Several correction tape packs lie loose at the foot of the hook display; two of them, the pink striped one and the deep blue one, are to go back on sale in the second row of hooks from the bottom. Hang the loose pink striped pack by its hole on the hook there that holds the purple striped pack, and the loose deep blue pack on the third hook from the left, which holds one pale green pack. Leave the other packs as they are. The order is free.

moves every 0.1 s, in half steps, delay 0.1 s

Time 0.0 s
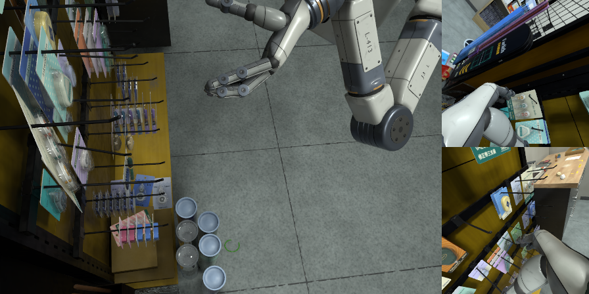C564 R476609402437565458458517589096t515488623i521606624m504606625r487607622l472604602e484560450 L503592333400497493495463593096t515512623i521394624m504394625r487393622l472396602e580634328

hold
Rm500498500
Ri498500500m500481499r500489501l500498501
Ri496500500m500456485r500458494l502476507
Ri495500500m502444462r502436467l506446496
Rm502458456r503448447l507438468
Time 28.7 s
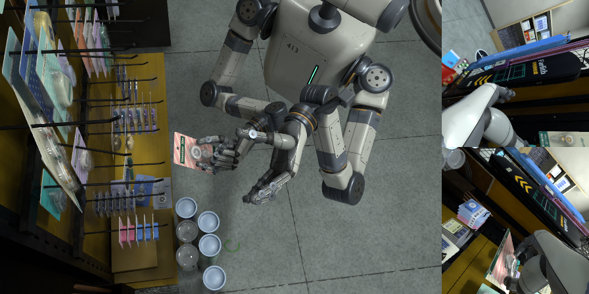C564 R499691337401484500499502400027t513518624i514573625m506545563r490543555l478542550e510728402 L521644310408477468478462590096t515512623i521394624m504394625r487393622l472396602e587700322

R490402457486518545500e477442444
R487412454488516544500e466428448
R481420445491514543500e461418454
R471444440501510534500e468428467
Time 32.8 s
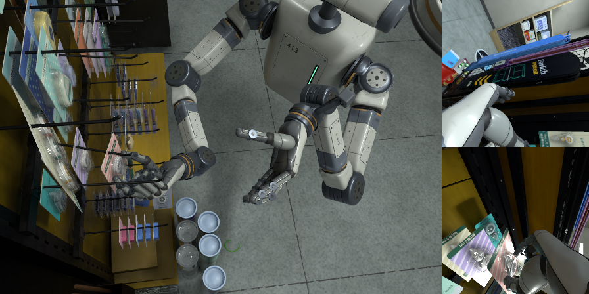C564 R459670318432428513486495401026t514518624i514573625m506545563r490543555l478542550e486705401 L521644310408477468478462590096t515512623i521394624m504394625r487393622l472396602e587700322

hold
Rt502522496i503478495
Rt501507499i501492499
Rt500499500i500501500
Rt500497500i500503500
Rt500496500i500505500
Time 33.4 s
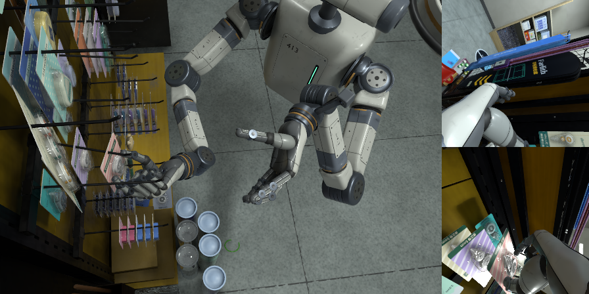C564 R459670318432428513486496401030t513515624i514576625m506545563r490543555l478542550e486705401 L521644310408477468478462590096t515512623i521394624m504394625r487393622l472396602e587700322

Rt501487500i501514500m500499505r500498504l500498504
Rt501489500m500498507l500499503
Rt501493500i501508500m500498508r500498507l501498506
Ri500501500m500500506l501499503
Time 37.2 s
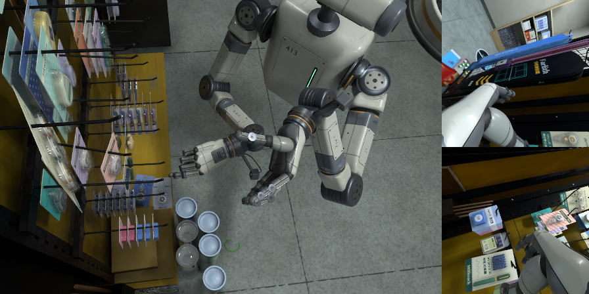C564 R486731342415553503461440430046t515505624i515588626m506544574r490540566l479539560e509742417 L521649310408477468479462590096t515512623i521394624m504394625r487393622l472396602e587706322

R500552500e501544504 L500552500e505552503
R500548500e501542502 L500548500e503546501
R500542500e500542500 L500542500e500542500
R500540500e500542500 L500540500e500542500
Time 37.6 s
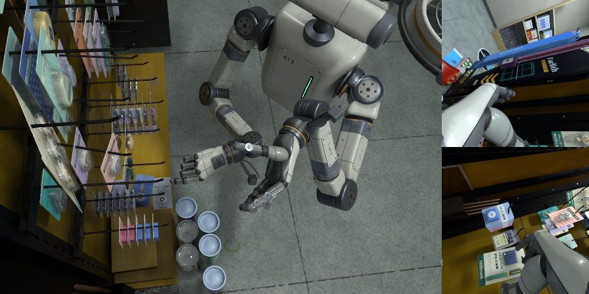C564 R486742342415552503461440430046t515505624i515588626m506544574r490540566l479539560e509751417 L521659310408477468479462590096t515512623i521394624m504394625r487393622l472396602e588716322

R500538500e500540500 L500538500e498538501
R500538500e500538500 L500538500e500538500
R500538500e499540498 L500538500e500538500
R500540500e500540500 L500540500e500540500
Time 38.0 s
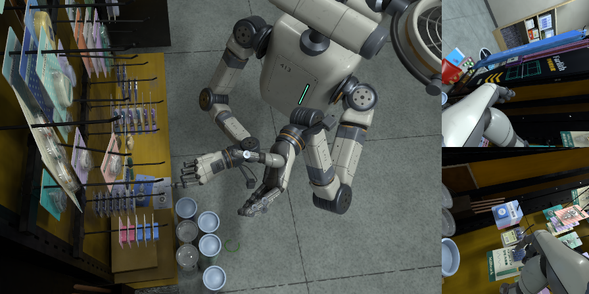C564 R486751342415552503461440430046t515505624i515588626m506544574r490540566l479539560e509760417 L521668310408477468479462590096t515512623i521394624m504394625r487393622l472396602e588725322

R500540500e500542500 L500540500e500540500
R500540500e500542500 L500540500e500540500
R500540500e500542500 L500540500e500540500
R500540500e499542498 L502540499e500542500
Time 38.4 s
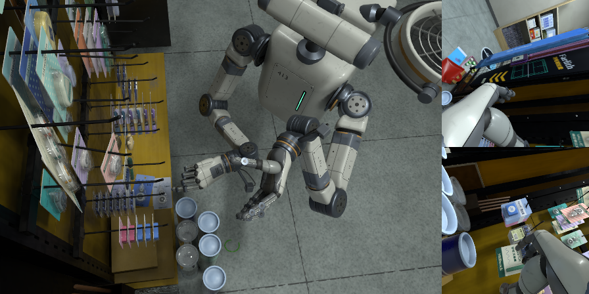C564 R486761342415552503461440430046t515505624i515588626m506544574r490540566l479539560e509769417 L521678310408477468479462590096t515512623i521394624m504394625r487393622l472396602e588734322

R500536500e499542498 L500536500e497538499
R500526500e498538494 L500526500e493528498
R500516500e499522496 L500516500
hold
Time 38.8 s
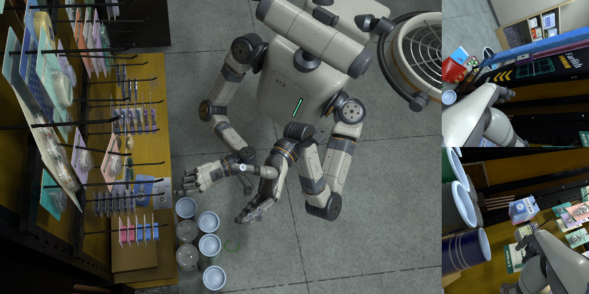C564 R486767342415552503461440430046t515505624i515588626m506544574r490540566l479539560e509776417 L521684310408477468478462590096t515512623i521394624m504394625r487393622l472396602e587740322

hold
hold
hold
hold
R485514507493504492500
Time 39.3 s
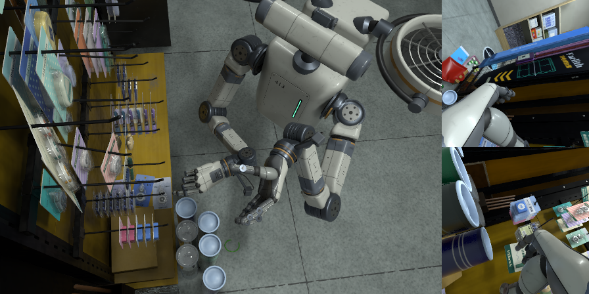C564 R486767342415552503461440430046t515505624i515588626m506544574r490540566l479539560e509776417 L521684310408477468478462590096t515512623i521394624m504394625r487393622l472396602e587740322

R468528513485506482500
R454542520478508472500
R447552524473512465500
R440564529470514462500
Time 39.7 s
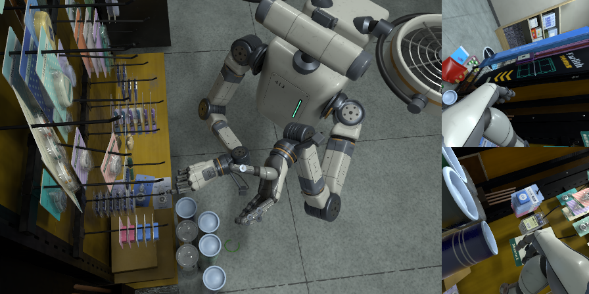C564 R479774345424565500448439440046t515505624i515588626m506544574r490540566l479539560e508778424 L521684310408477468478462590096t515512623i521394624m504394625r487393622l472396602e587740322

R438572529468514462500
R438576529466514463500
R438580529466514461500e493504553
R440582529466516461500e491500549
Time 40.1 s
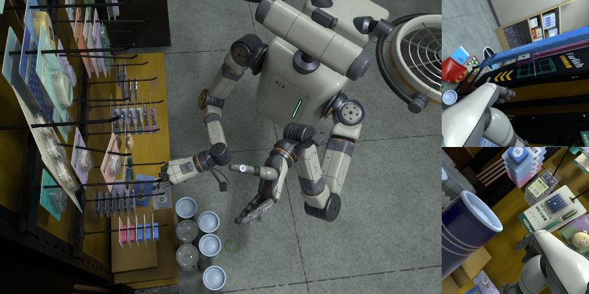C564 R465793352449585486423448463046t515505624i515588626m506544574r490540566l479539560e507779435 L521684310408477468478462590096t515512623i521394624m504394625r487393622l472396602e587740322

R442580528466516461500
R444578527466518461500
R446578527468520462500
R449574525471520463500
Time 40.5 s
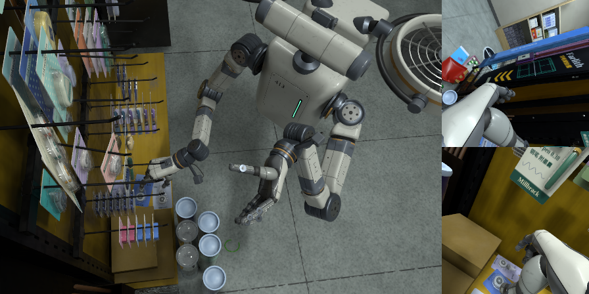C564 R455808356469591471408464483046t515505624i515588626m506544574r490540566l479539560e507779442 L521684310408477468479462590096t515512623i521394624m504394625r487393622l472396602e587740322

R454570526473520465500
R460562524475520468500
R467556520478518472500
R471552514479516475500e492498496
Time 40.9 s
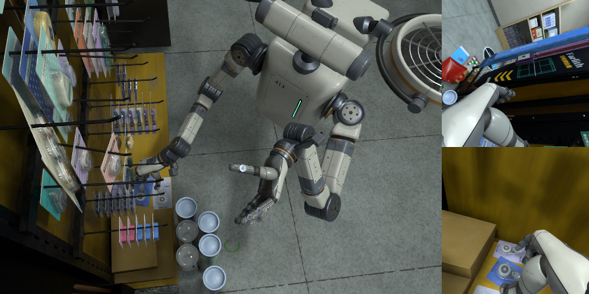C564 R446823361487589456401487502046t515505624i515588626m506544574r490540566l479539560e507779444 L521684310408477468478462590096t515512623i521394624m504394625r487393622l472396602e587740322

R477546506483514480500e492498490
R483538493490510489500
R492530482496504495500
R497516486
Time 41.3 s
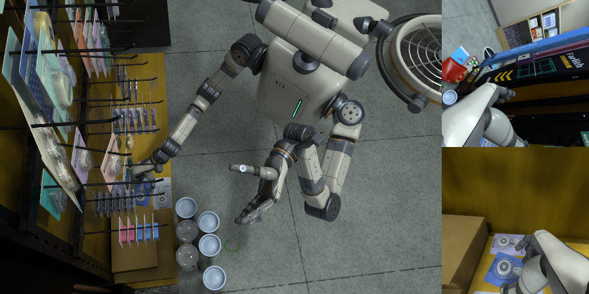C564 R442832361494585447401500512046t515505624i515588626m506544574r490540566l479539560e506779439 L521684310408477468478462590096t515512623i521394624m504394625r487393622l472396602e587740322

hold
hold
R500500500
hold
R497502497500498500500
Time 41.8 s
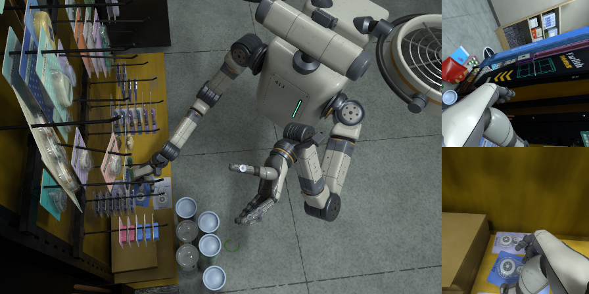C564 R441833360494585447401501512046t515505624i515588626m506544574r490540566l479539560e506779438 L521684310408477468479462590096t515512623i521394624m504394625r487393622l472396602e587740322

R494504494
R494506494500498500500
R497510497
R499510498
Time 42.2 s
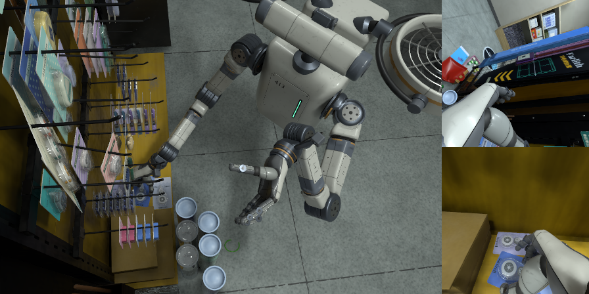C564 R440835359495585447401501510046t515505624i515588626m506544574r490540566l479539560e505779437 L521684310408477468478462590096t515512623i521394624m504394625r487393622l472396602e587740322

R500512500
R500510500
R500512500
R500512500
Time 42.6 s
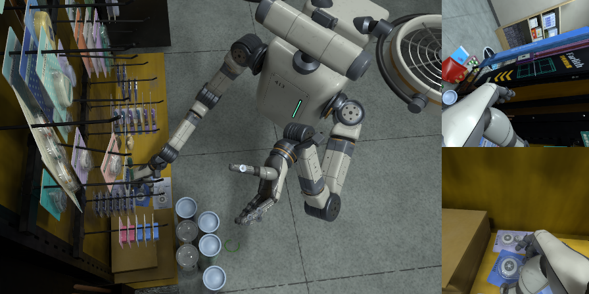C564 R440837358495585447401501510046t515505624i515588626m506544574r490540566l479539560e505779436 L521684310408477468478462590096t515512623i521394624m504394625r487393622l472396602e587740322

R500512500
R500510500
R500512500
R500500500
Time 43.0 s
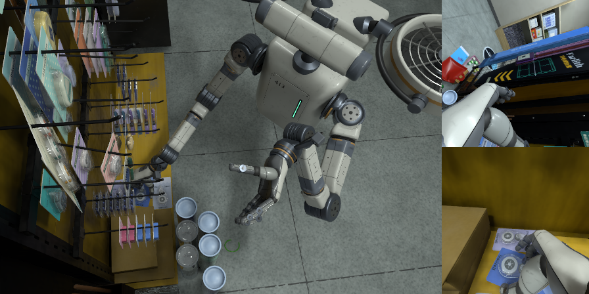C564 R440839358494585447401500510046t515505624i515588625m506544574r490540566l479539560e505779435 L521684310408477468478462590096t515512623i521394624m504394625r487393622l472396602e587740322

hold
hold
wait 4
R500498500
R501496502
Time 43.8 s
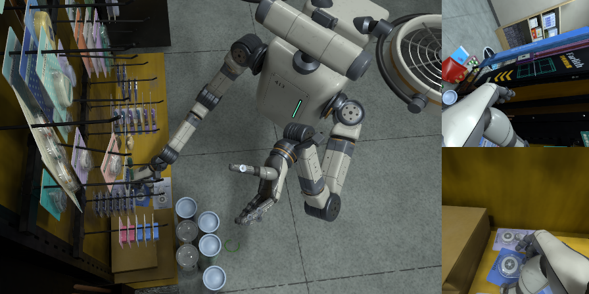C564 R440838358495585447401500510046t515505624i515588626m506544574r490540566l479539560e505779435 L521684310408477468478462590096t515512623i521394624m504394625r487393622l472396602e587740322

R501496502
hold
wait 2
Rt500513500i500489500
hold
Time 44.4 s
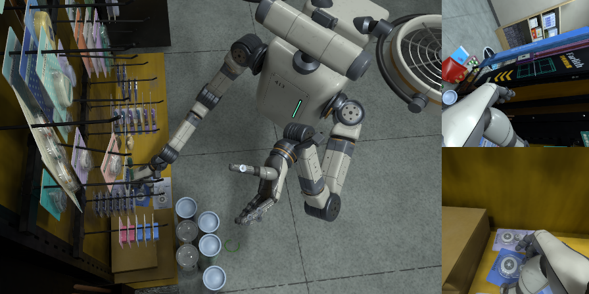C564 R440838359495585447401501510043t515507624i515586626m506544574r490540566l479539560e505779435 L521684310408477468478462590096t515512623i521394624m504394625r487393622l472396602e587740322

Rt499512500i500489500
Rt499509500i500488500
Rt500501500i501495500
Rt501512498i502485497m500500498r500501498l500500498
